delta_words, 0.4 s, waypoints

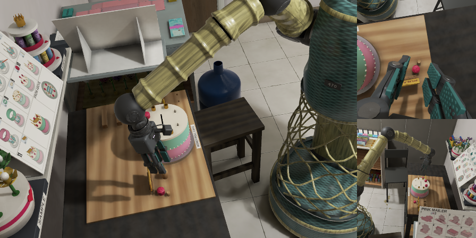R -165 946 794, 21 98 -4, -29 2 -96, 35. Camera 1104, -8 69 72, 99 11 0

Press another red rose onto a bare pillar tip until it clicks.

R right 1 down 94 near 10 tipaway 3 cw 3 tipleft 12
